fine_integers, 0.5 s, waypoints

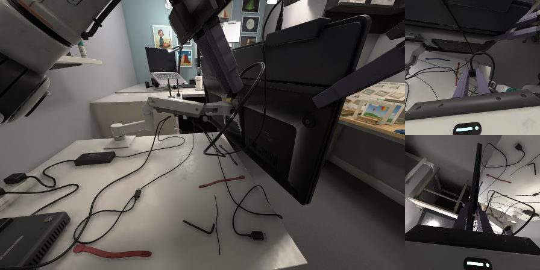R 459 -201 352, 72 21 -66, -42 89 -18, 24. L 476 -14 369, 15 -50 -85, -80 -56 19, 20. Base. Head 7 26. Camera 161 11 401, 89 11 -44, 12 -99 0
45875,-20147,35151,-5923,22163,175,2382,47595,-1358,36860,24161,-11792,5087,2034,0,0,0,1219,4506

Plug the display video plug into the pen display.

45882,-20144,35162,-5933,22143,151,0,48240,-7763,51088,19433,-12609,11286,0,-15,-3,2,1216,4508
